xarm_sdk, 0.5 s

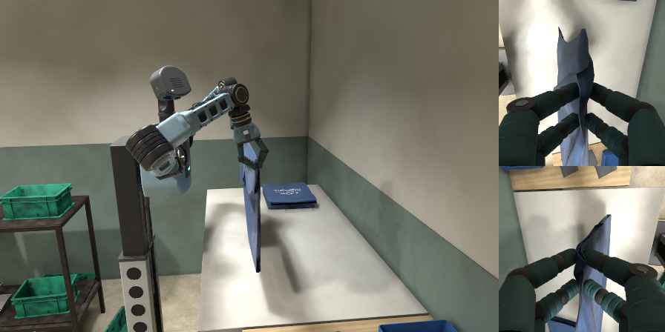R 357 -315 501, 28 0 -96, -96 0 -28, 1, tips 19 -10 129, 19 7 128, -19 8 128, -19 -8 129. L 357 273 502, 28 0 -96, 96 0 28, 1, tips 19 10 129, 19 -7 128, -19 -8 129, -19 9 129. Base. Camera 244 -1409 801, 8 96 -27, 100 -9 -2
right.set_servo_cartesian([356.7, -314.6, 501.4, -163.7, 0.0, -90.1])
right.set_gripper_position(5)
right.move_thumb(18.7, -9.8, 128.6)
right.move_index(18.6, 7.1, 128.0)
right.move_middle(-18.6, 7.9, 128.3)
right.move_ring(-18.6, -8.4, 128.6)
left.set_servo_cartesian([357.0, 272.6, 502.0, 163.9, 0.3, 90.1])
left.set_gripper_position(5)
left.move_thumb(18.8, 9.6, 129.0)
left.move_index(18.6, -7.3, 128.4)
left.move_middle(-18.6, -8.1, 128.8)
left.move_ring(-18.6, 8.8, 129.0)
base.move(0.0, 0.0, 0.0)

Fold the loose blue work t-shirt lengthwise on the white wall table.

right.set_servo_cartesian([349.2, -315.1, 535.0, -162.3, -0.1, -90.0])
right.set_gripper_position(0)
right.move_thumb(18.7, 10.9, 116.8)
right.move_index(18.6, -22.4, 107.3)
right.move_middle(-18.6, -22.2, 107.5)
right.move_ring(-18.6, 22.3, 107.5)
left.set_servo_cartesian([349.8, 273.2, 536.1, 162.2, -0.1, 90.1])
left.set_gripper_position(0)
left.move_thumb(18.7, -12.0, 116.9)
left.move_index(18.6, 22.8, 106.7)
left.move_middle(-18.6, 22.8, 106.8)
left.move_ring(-18.6, -23.0, 106.7)
base.move(0.0, 0.2, 0.0)
